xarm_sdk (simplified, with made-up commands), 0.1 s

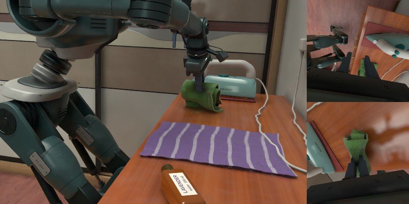R 425 92 801, 7 42 -91, -16 -89 -42, 9. L 302 328 919, 1 -17 -99, 100 4 1, 35. Base. Camera 546 -934 993, -26 94 -24, 96 27 4
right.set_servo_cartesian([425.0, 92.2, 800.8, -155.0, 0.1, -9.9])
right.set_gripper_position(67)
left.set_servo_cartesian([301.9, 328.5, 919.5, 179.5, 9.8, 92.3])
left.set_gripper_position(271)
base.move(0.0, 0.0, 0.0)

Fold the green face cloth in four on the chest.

right.set_servo_cartesian([420.1, 64.1, 780.1, -148.4, 0.6, -9.9])
right.set_gripper_position(39)
left.set_servo_cartesian([301.9, 328.5, 919.4, 179.5, 9.7, 92.3])
base.move(-0.1, -0.2, 0.0)
